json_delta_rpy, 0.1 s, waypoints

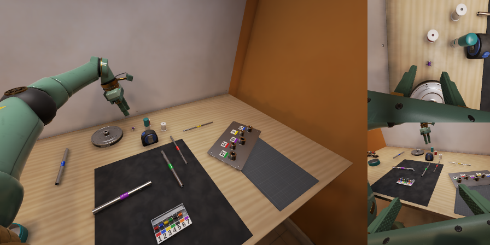R 372 -188 216, 27 90 -35, 96 -21 19, 110. L 591 558 114, 17 -20 -97, -74 -67 1, 46. Base. Camera 195 41 471, 72 37 -59, 46 -89 0

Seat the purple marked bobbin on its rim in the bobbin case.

{"right": {"position": {"x": -0.2, "y": 0.0, "z": 0.2}}, "left": {"position": {"x": 4.2, "y": 1.9, "z": -43.1}, "rotation": {"roll": -0.1, "pitch": -0.7, "yaw": 0.0}}, "base": {"forward": -0.3, "left": 0.1, "turn_left": 0.0}}
